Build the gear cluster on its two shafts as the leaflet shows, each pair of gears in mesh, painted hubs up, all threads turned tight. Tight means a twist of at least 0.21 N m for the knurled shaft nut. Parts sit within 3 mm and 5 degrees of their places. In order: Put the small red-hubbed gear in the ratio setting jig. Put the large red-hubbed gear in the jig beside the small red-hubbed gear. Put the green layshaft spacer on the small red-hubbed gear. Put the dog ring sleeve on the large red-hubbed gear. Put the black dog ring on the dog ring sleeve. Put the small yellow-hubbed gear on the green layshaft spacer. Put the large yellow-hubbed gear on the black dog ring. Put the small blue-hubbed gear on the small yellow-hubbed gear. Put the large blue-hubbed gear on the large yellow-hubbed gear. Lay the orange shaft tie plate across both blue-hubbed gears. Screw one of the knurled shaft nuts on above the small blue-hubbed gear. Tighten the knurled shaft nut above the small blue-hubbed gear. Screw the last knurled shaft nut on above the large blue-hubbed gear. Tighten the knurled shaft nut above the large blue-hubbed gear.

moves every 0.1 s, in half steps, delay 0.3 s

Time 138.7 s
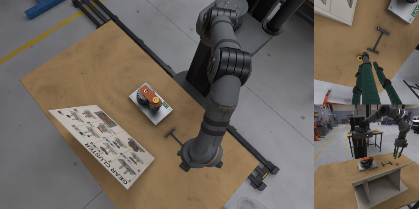C570 R543711260500600502460499592044e551604307

R501526490
R498512496
R499504499497500500500
hold
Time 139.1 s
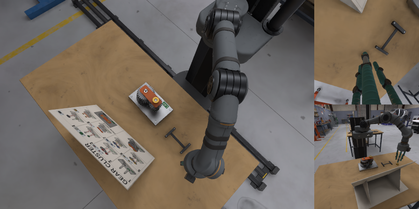C570 R546720254500600501454499589044e553614303

R500500500
hold
hold
R501518499
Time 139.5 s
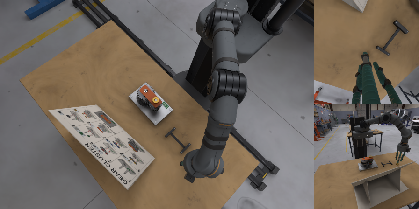C570 R545721254500600500454500589044e553614303

R501538496
R502544494
R503540497
R501534499
R500526500499500501479
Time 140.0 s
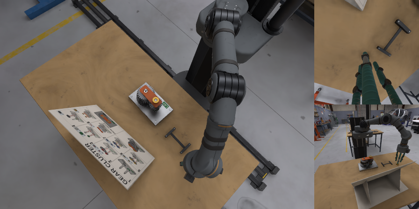C570 R546726254500600500454500589044e553620301

R500516500
hold
hold
hold
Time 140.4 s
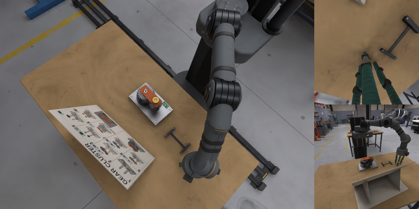C570 R546733254500600500454500589042e553624300

hold
hold
R500474500
R499444501
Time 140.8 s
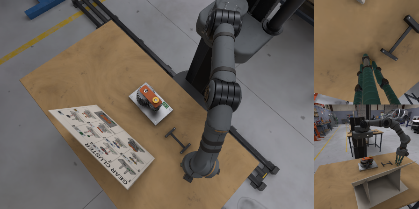C570 R546733253500600500454500589030e553624300

R494418510
R487406523501498499500
R478406540501494499500
R468414557503490500500
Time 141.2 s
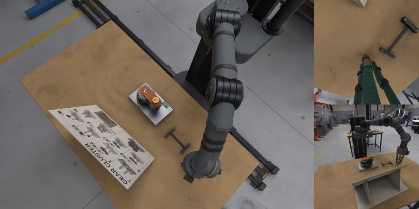C570 R546725254499600499454500589030e553615302

R459430570503486500500
R454444579504482498500
R450458587504478498500
R446468591503476500500
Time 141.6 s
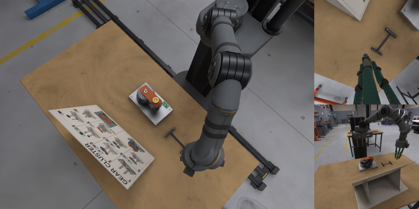C570 R540706263499600498448501586030e548595313

R445474593503476500500
R446480594503476500500
R446486594503476500500
R445490593503474500500
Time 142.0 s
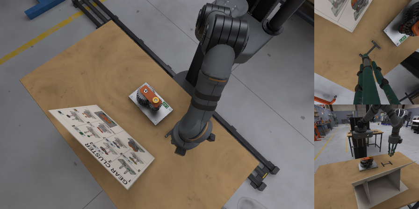C570 R529697282500600499435501576030e540582327

R445494593501474499500
R445498593501476499500
R443498594503476500500
R445498593503474500500
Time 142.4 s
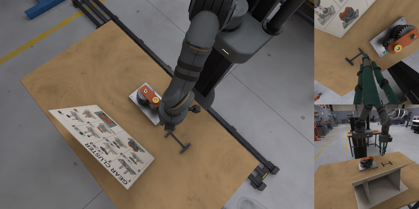C570 R517694302500600499421500562030e531576342

R448500592501474501500
R449500588501476501500
R454502576500480500500
R464504562501484499500
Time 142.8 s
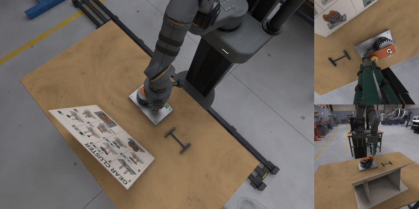C570 R504694323500600499411500545030e523572355

R475510540503488500500
R487512521
R495508509501498501500
hold
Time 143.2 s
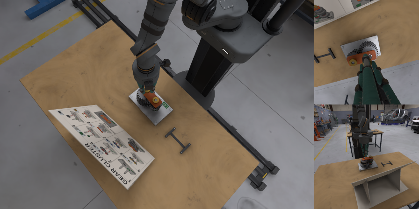C570 R495694339501600499405501532030e517572364

hold
hold
R501500499
hold
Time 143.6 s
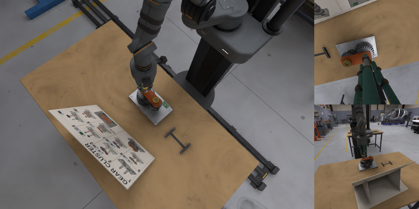C570 R494696340500600500405500530030e516573364

hold
hold
R500502500
R501506499
R501508496
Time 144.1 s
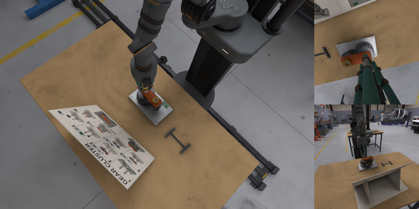C570 R494696340500600500405500530030e516573364

R504508496
R503508497
R501508499
R501508499
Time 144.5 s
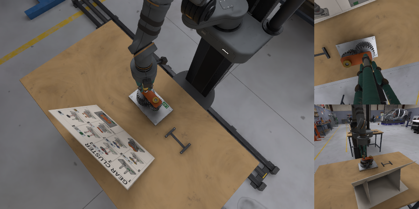C570 R494697340500600500405500530030e516574363

R501508499
R500510500
R500510500
R500508500
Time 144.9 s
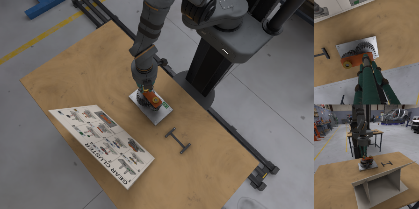C570 R495699339500600500405500530030e515575362

R500508500
R501506499
R500500500
hold
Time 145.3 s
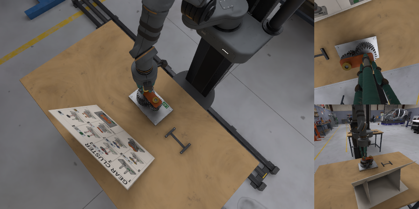C570 R495701340500600500405500530030e514576361

hold
hold
hold
hold
